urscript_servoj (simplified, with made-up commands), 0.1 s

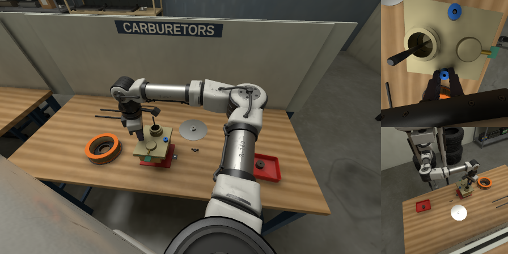R joints -2 98 -91 105 -83 87 156, 528 402 139, 0 1 -100, -76 -65 0, 17. Torso joints 648. Base. Head 26 47. Camera 241 34 640, 61 30 -73, 44 -90 0
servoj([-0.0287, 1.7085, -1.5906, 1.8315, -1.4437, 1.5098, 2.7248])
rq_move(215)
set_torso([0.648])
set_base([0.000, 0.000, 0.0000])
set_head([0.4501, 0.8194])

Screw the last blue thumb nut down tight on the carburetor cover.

servoj([-0.0263, 1.7073, -1.5908, 1.8340, -1.4474, 1.5029, 2.7414])
rq_move(180)
set_base([0.000, 0.000, 0.0001])
set_head([0.4526, 0.8191])
